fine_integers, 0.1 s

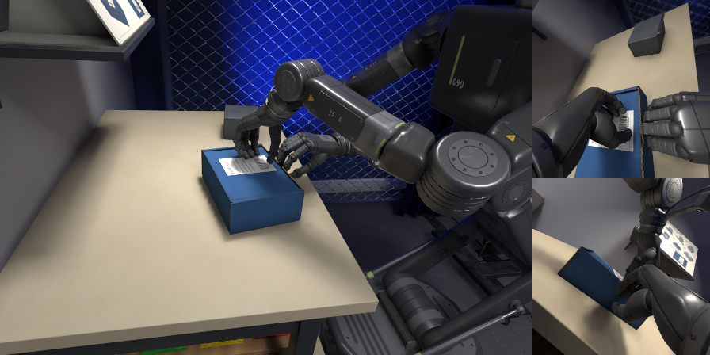R 473 -25 847, 72 10 -69, 66 21 72, 16, tips 15 31 125, 21 62 126, 4 62 125, -12 62 122, -28 65 109. L 537 -35 889, -7 -1 -100, -60 80 3, 31, tips 15 -24 124, 21 -70 126, 4 -71 125, -13 -71 121, -27 -72 109. Base. Camera 682 644 1234, -20 -84 -50, -98 18 8
47317,-2494,84715,15097,19581,7595,1568,1507,3143,12484,2126,6239,12553,366,6183,12476,-1202,6240,12157,-2806,6515,10923,53701,-3531,88875,9817,-29120,-208,3140,1524,-2400,12432,2149,-7005,12584,417,-7075,12490,-1284,-7060,12139,-2749,-7246,10916,0,0,0

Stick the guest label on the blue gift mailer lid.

47290,-2499,84710,15093,19577,7594,1598,1525,3149,12486,2128,6233,12554,395,6271,12539,-1200,6257,12163,-2796,6463,10938,53333,-3427,88176,9756,-28986,-400,3218,1545,-2367,12391,2151,-6998,12586,401,-7253,12792,-1287,-7055,12142,-2750,-7230,10915,-4,-3,0
